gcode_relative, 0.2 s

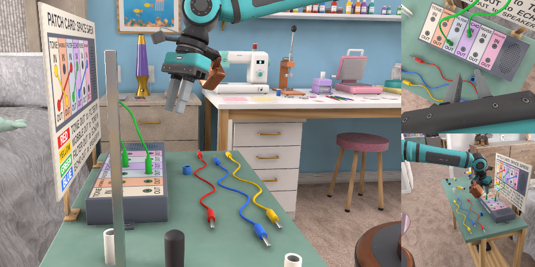R 832 157 170, 24 24 -94, 73 -68 1, 27. Camera 726 934 300, 6 -97 -24, -100 -6 1

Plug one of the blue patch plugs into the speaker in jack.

G91 G1 X-16.7 Y-22.1 Z-6.9 A-11.7 B8.8 C7.2 S26.5
